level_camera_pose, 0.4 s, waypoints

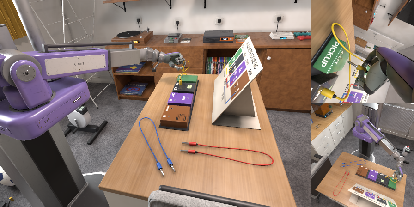R 129 444 1048, 63 33 -70, 74 0 67, 0, tips 19 37 104, 19 58 104, 7 32 70, -8 28 64, -17 31 56. Base. Camera 550, -5 54 84, 100 9 0
R532611512563533430574500567000t500500500i500500500m500500500r500500500l500500500 B500500500

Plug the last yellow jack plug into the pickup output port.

R533613512563533430574500567000t501511491i502491496r500500498l501500499
